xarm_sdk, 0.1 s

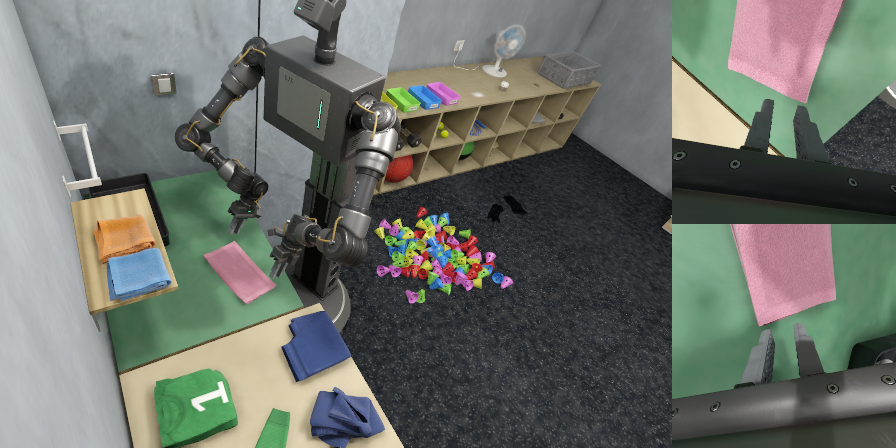R 313 -125 835, 50 -3 -87, 87 -5 50, 23. L 343 140 835, 45 -3 -89, -89 5 -45, 23. Base. Camera 1062 803 2058, -61 -39 -69, -64 75 15
right.set_servo_cartesian([313.4, -125.3, 835.5, 150.2, 0.0, 86.9])
right.set_gripper_position(175)
left.set_servo_cartesian([343.4, 140.0, 834.9, -153.3, -0.1, -93.4])
left.set_gripper_position(181)
base.move(0.0, 0.0, 0.0)

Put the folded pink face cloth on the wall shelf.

right.set_servo_cartesian([314.0, -125.1, 835.4, 150.2, 0.0, 87.1])
left.set_servo_cartesian([343.8, 139.7, 834.9, -153.3, -0.1, -93.1])
